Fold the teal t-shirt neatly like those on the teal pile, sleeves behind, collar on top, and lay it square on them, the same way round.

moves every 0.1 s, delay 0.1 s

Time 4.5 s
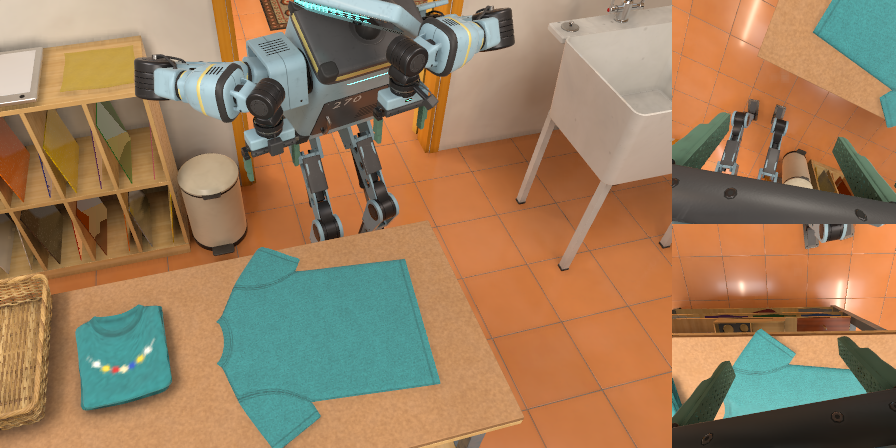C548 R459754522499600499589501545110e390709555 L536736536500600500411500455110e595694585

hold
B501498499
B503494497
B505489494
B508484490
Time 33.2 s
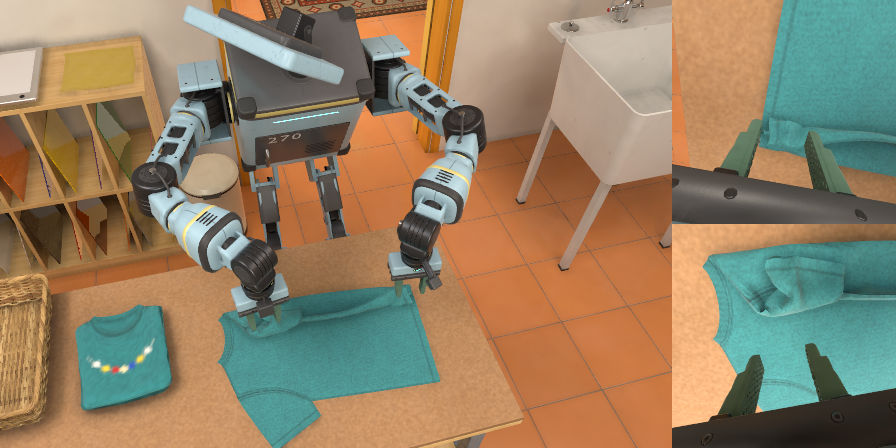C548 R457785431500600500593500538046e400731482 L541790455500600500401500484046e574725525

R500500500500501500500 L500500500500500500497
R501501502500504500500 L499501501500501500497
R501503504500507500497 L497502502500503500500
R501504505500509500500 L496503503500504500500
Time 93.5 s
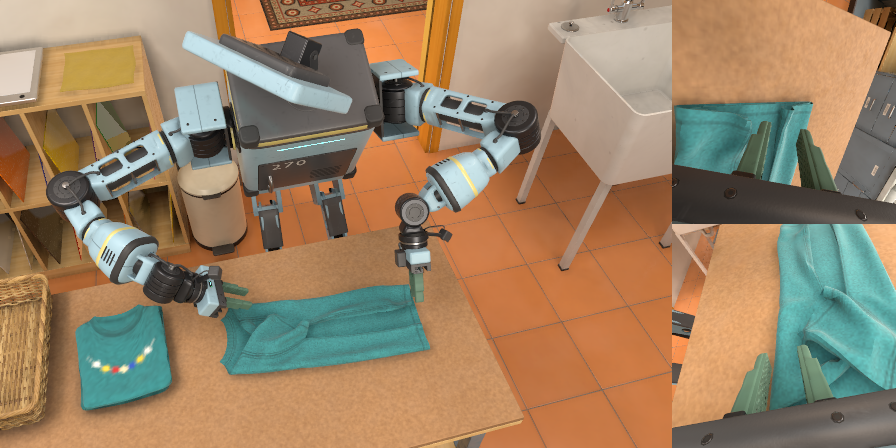C548 R444794454572565523530500405030e347744491 L547795454508583445513444418029e603718521

R497483501499503504503 L504490499508500501504
R498485501499502503500 L502492498507500501500
R499487501499502503500 L501494498506500501500
R499492501 L501497499
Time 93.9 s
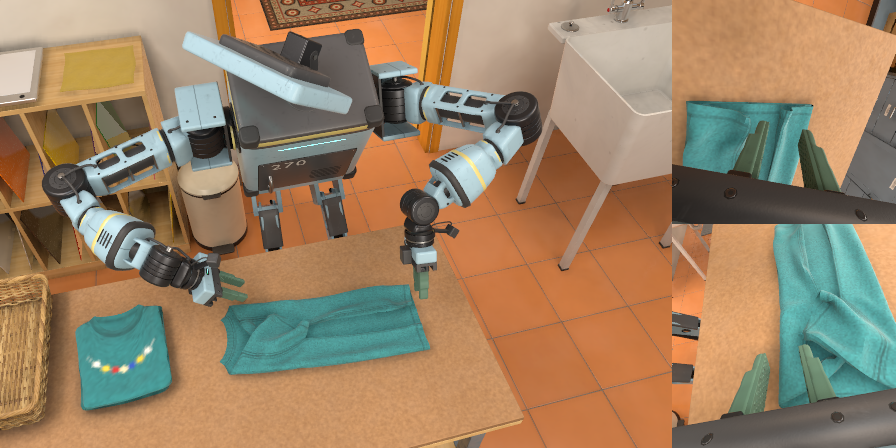C548 R443787454569570519526500403033e346741493 L548790454507589455513455412033e602714522

hold
hold
hold
R506501501500502500500 L500500497501503499500
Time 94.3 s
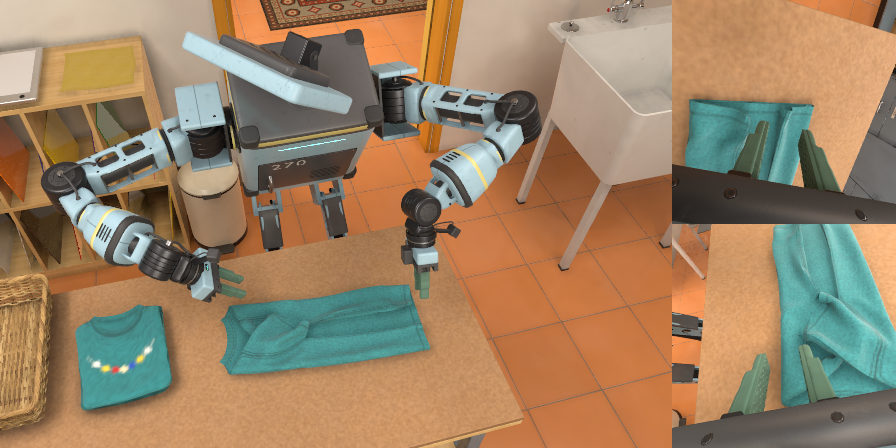C548 R443785455568571518525500403033e345741493 L548789454506591458514458410033e602713522

R511500502500505500500 L500500495503506499500
R514500504501507501500 L500501494503507499500
R515500504501508501500 L500501493503508499500
R516500504501508501500 L500501493504509499500
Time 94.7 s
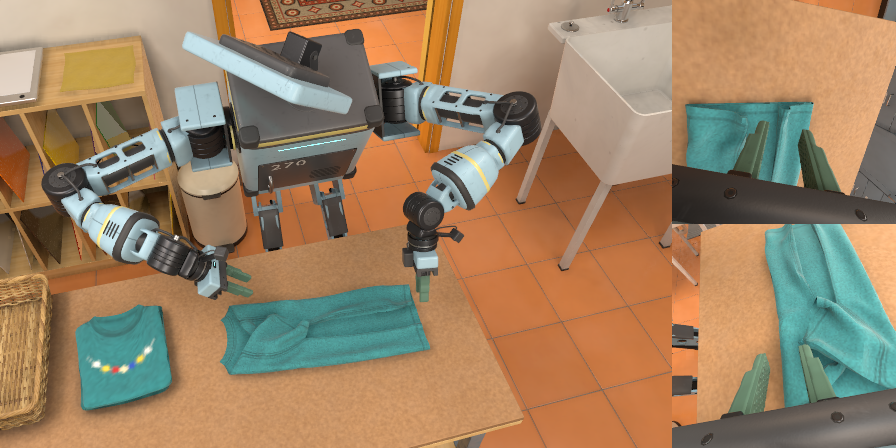C548 R448785456569571512517501401033e346741492 L548790452504592461505461408033e602713521

R517500504501509501503 L500500492504510498503e495497495
R518500504501510501500 L500500492504511498500
R519500504500510501500 L500500492505511498500
R521500505500511501500e509498488 L500501492505511498500
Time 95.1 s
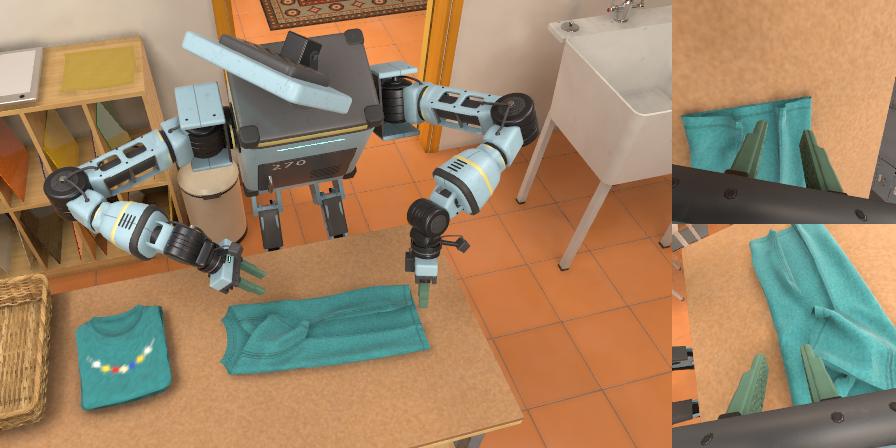C548 R455785457569572503502502400036e348741489 L548790448501594467489467406036e600713519

R523500505501512501500e513496484 L500501491505512498500
R523500505502512502500 L500501491506513498500
R524500505502512502500 L500501491506514498500
R525501505501513501500 L500501492505514498500
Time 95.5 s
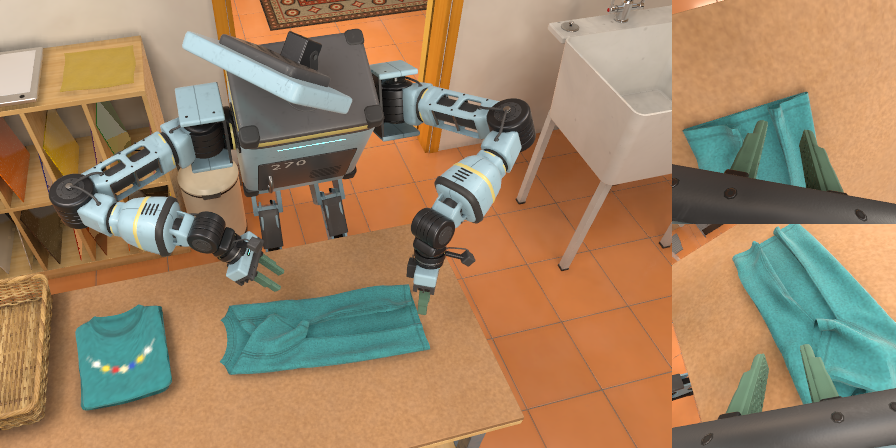C548 R466785459566574492484504401036e353740482 L548790444498597475470476408036e597714516

R526501505501514501500 L500501492505514498503
R527500505501514502500 L500500493506514498500
R527500504501514502500 L500501493507515498500
R528501504502514501500e539504474 L499501493506515498500
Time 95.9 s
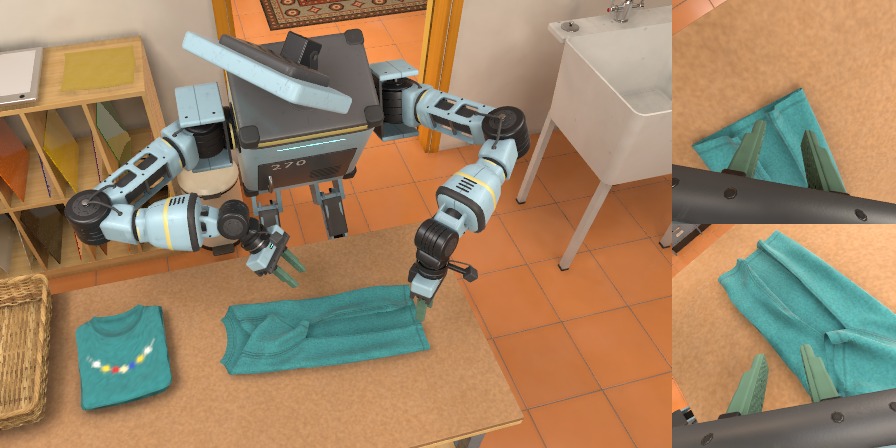C548 R477785461562576479464504407036e365742472 L548790441497599484450485415039e594716512

R528501504502515501503e543503475 L499501494506515497500
R528501504501515502500e548505477 L499501495506515497500
R528502504501514502500e549504480 L499500495506514498500
R528502503501514502500 L499501496506514498500
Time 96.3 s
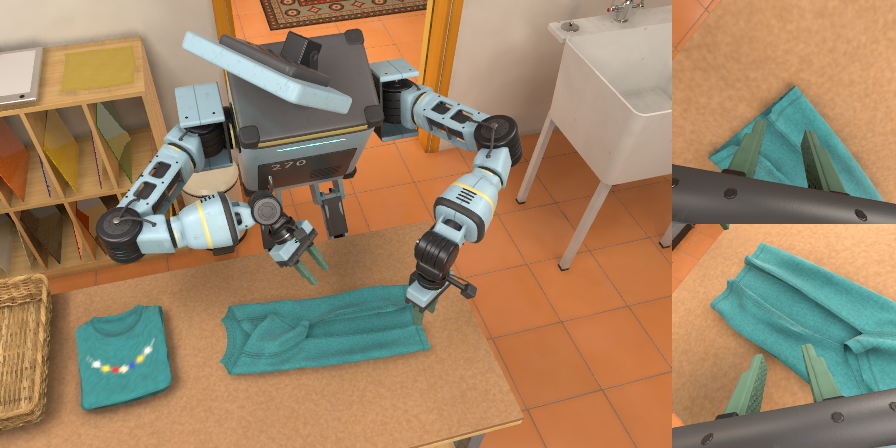C548 R490786463554578468444505417039e383744461 L548791438498600494431495428039e589718507

R528501503501515502500 L499502496505514498500
R529501504502515502500 L498503496505514500500
R528501504501514502500 L498504497505514501500
R527502504501513502500 L498506498504514502500
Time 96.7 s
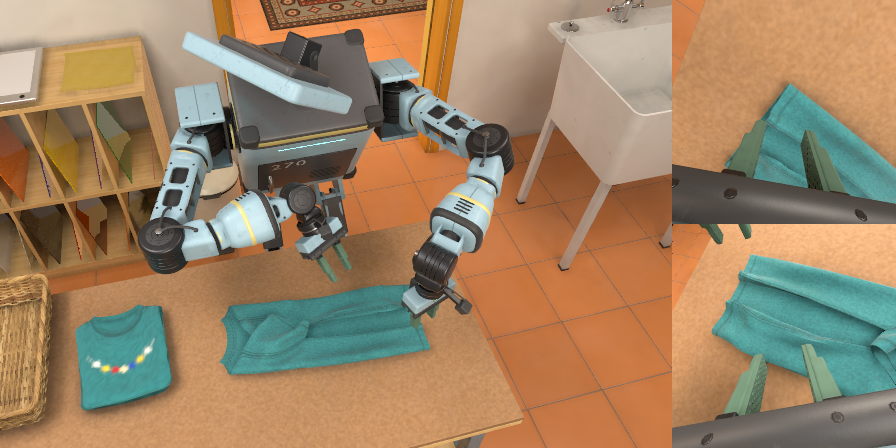C548 R503786465544580458427505432039e406746455 L547792437499600503417501444039e584721502

R527502504501513502500e545498500 L498507498503513502500
R526501503501513502500 L498508498504512501500
R525501503501513502500 L498508498504512501500
R524503503501512501500 L498509498503511502500
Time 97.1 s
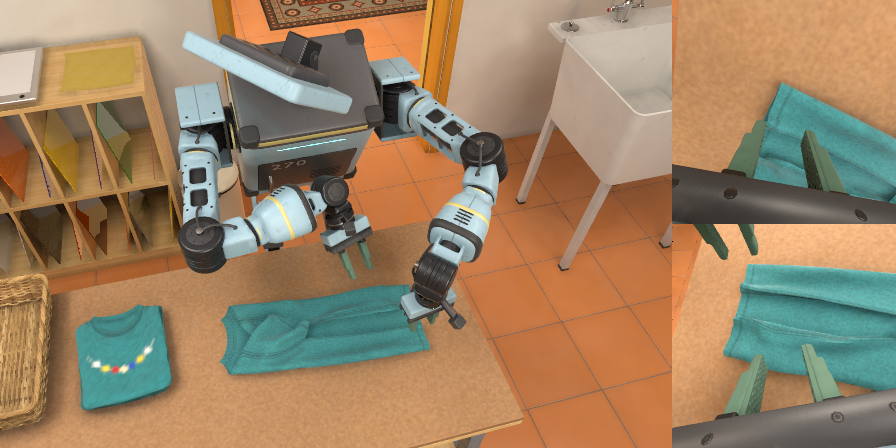C548 R515787466532582452415503448039e427746455 L546795436498600510407502462039e581725499

R524505503501512501500 L499509498503510502500
R523508503501511501500 L499508499503509501500
R522512503500510501500 L498508500503509501500
R521514502500510501500 L498506500502508501500
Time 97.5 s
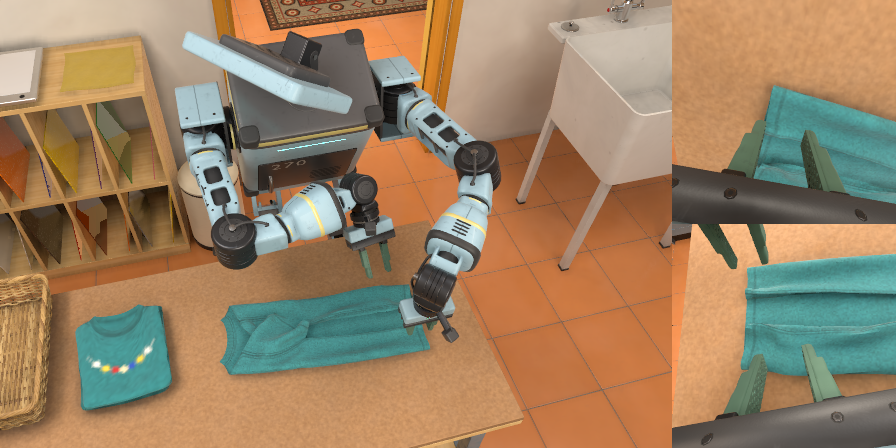C548 R525790467522583448407502464039e444748459 L546799435497599515403501477039e578729497

R520514502501509501500 L499506500502507501500
R518514501501508501500
R517513501500508501500
R516511501500507501500 L500500500
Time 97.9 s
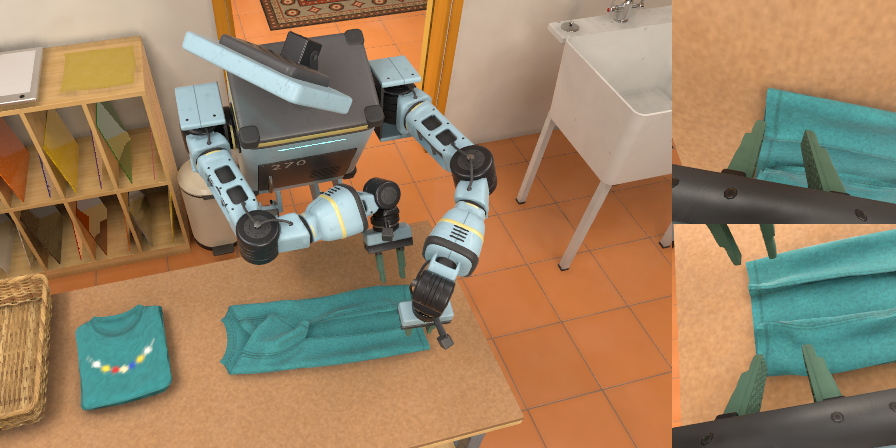C548 R534796468513584447403500478039e455751465 L545801435497598518401500485039e576731496

R513510501501506500500
R507506501
hold
R500500500
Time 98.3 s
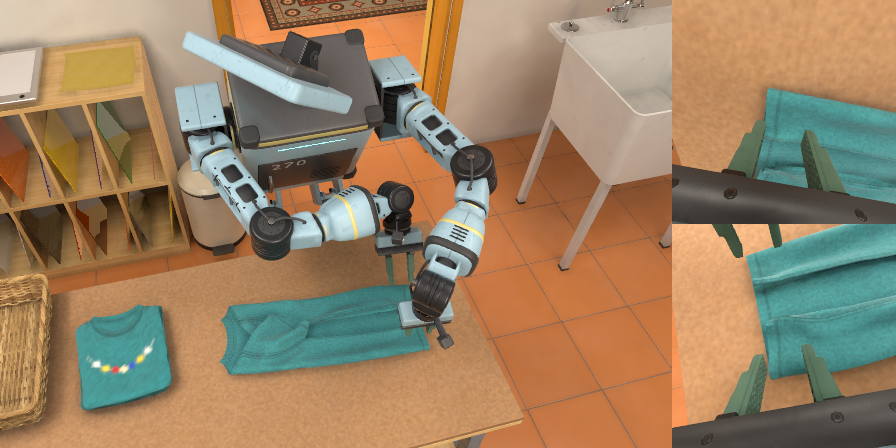C548 R538800469508584446401500485039e462753470 L545801435497598517401500485039e576731496

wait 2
R500503499 L500503500
R500506499 L500506500
R500509499 L500509500e498501499
R501510500 L500511500
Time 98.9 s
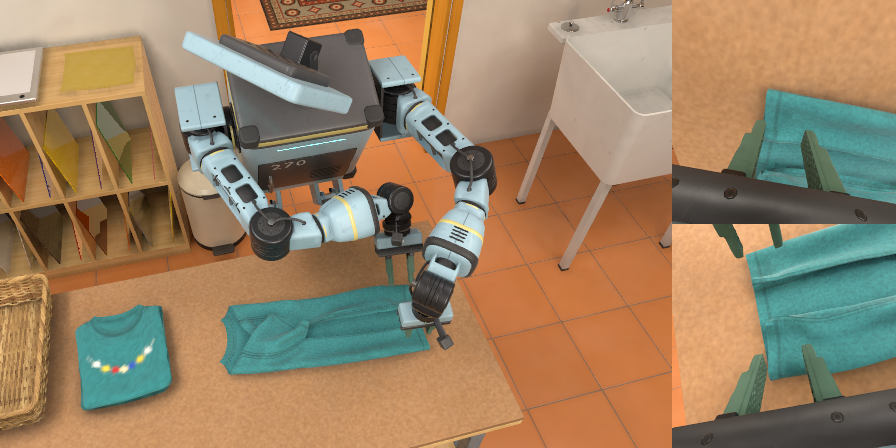C548 R538801468509584446401500485039e462754470 L545802435497598517401500485039e576731496

R500511500 L499512500
R500512500 L499513500
R500512499 L500511500
R501511499 L500510500
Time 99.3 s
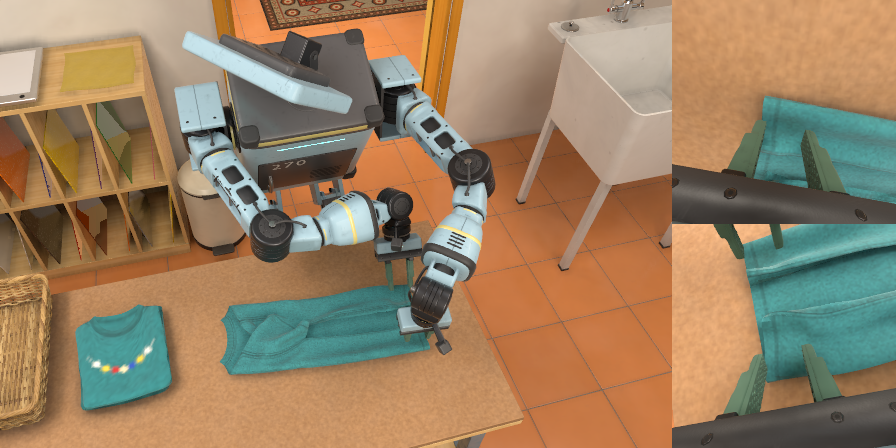C548 R538806468509584446401500485039e462756470 L545807435497598517401500484039e575733495

R501509499 L500509500
R500507500 L500508500
R500504500
L500503500
